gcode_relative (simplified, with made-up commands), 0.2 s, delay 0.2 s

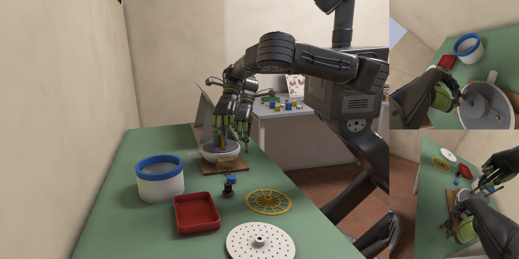R 374 -13 75, 0 0 -100, 44 90 0, 37, tips 15 21 124, 24 73 126, 6 73 125, -10 40 66, -22 39 59. L 479 116 145, 1 0 -100, -45 -89 0, 20, tips 15 -29 124, 24 -63 126, 6 -65 125, -10 -40 66, -21 -39 60. Base. Camera 519 1033 457, 6 -95 -31, -100 -4 -7

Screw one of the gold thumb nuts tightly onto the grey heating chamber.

T1 G91 G1 X0.5 Y-0.1 Z-2.8 A0.0 B0.0 C0.0 S29.5
T1 M100 (thumb) 0.0 4.4 0.0
T1 M100 (index) 0.0 -1.2 0.0
T1 M100 (middle) 0.0 -1.6 0.0
T1 M100 (ring) 0.0 0.1 1.0
T2 G91 G1 X-0.9 Y0.1 Z-0.6 A0.0 B-0.1 C-3.0 S2.4
T2 M100 (thumb) 2.8 -16.8 -6.7
T2 M100 (index) -0.7 7.2 -2.8
T2 M100 (middle) -0.4 7.6 -3.1
T2 M100 (ring) 0.0 0.1 -2.4
T2 M100 (little) 0.4 -0.2 -2.5
